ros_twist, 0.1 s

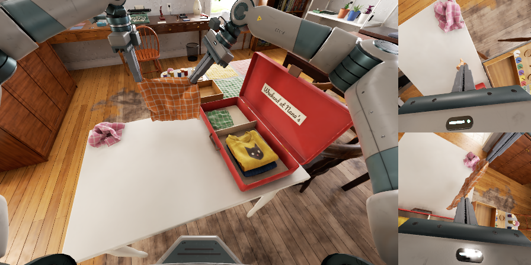R 697 22 281, -1 61 -79, 88 37 28, 2. L 697 244 284, 0 0 -100, 100 0 0, 2. Base. Head 0 48. Camera 136 -1 585, 67 0 -75, 0 -100 0

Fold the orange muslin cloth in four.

right_twist: {linear: {x: -0.008, y: 0.120, z: -0.037}, angular: {x: -0.13, y: -0.07, z: 0.09}}
right_gripper: {position: 0.000}
left_twist: {linear: {x: -0.016, y: 0.125, z: -0.039}, angular: {x: 0.00, y: 0.00, z: 0.00}}
left_gripper: {position: 0.000}
cmd_vel: {linear: {x: 0.000, y: 0.000}, angular: {z: 0.00}}
head: {pan: 0.00, tilt: 0.00}
